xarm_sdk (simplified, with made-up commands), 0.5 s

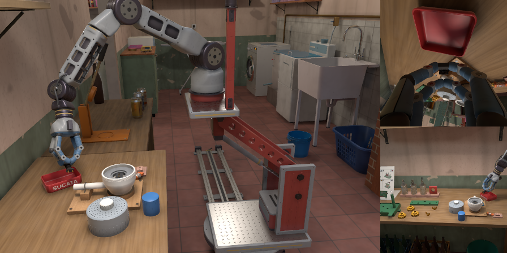R 755 425 102, -8 49 -87, -78 -57 -25, 15, tips 19 -15 147, 18 16 147, -18 5 143, -18 -5 143. Camera 392 1418 577, -6 -93 -35, -100 8 -3
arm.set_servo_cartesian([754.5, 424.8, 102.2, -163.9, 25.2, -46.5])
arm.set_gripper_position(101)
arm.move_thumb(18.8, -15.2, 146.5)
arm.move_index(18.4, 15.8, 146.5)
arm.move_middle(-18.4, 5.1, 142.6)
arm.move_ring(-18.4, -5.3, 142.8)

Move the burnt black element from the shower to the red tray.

arm.set_servo_cartesian([807.7, 398.5, 78.1, -179.1, 31.9, -56.3])
arm.set_gripper_position(3)
arm.move_thumb(18.8, 5.9, 136.5)
arm.move_index(18.4, -14.2, 131.5)
arm.move_middle(-18.4, -12.9, 132.6)
arm.move_ring(-18.4, 12.7, 132.7)
